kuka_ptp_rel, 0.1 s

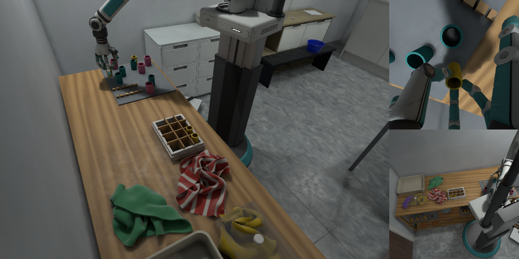R joints 47 79 53 0 48 -5, 525 -500 92, 0 0 -100, 74 -67 0, 26, tips 0 -21 146, 108 -35 134, 12 17 146, -12 17 146, -108 -35 133. Torso joints 867. Base. Camera 1054 738 769, -54 -50 -68, -71 70 5

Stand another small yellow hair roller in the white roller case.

PTP_REL {A1 -0.50, A2 -3.03, A3 3.82, A4 -0.01, A5 -0.81, A6 0.26}
GRIP(10.8)
SET_index({index_x -1.3, index_y 0.6, index_z 0.6})
SET_little({little_x 2.0, little_y 0.7, little_z 1.6})
